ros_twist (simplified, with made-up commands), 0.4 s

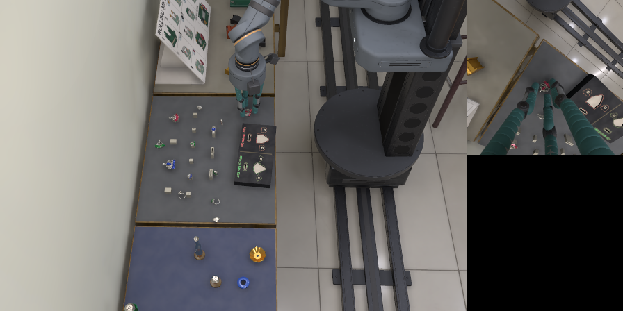R 481 293 21, 0 0 -100, -97 23 0, 29. Base. Camera 470 1315 1345, 3 -54 -84, -100 -1 -3

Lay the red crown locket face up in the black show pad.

twist: {linear: {x: 0.000, y: 0.001, z: -0.011}, angular: {x: 0.00, y: 0.00, z: 0.00}}
gripper: {position: 0.029}
cmd_vel: {linear: {x: 0.000, y: 0.000}, angular: {z: 0.000}}
